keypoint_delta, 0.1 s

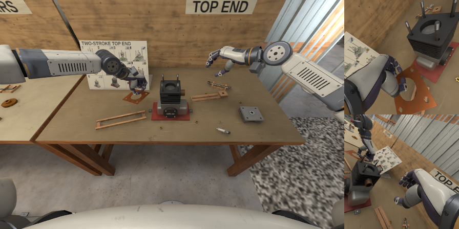R 184 300 511, -38 87 33, -66 -50 56, 40, tips 15 19 124, 21 74 126, 4 74 125, -13 75 122, -28 76 109. L -163 429 505, 6 99 -11, -47 -7 -88, 7, tips 18 -30 107, 18 -61 108, 6 -43 70, -10 -41 62, -22 -39 56. Base. Head 0 50. Camera 566, 0 77 64, 100 0 0

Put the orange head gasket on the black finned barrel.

R500500500503503497497498502t500500500m500501500r500500500l500500500 L527456498503501512492499502t500497498i500505497m500500500r500500500l500500500 E500500
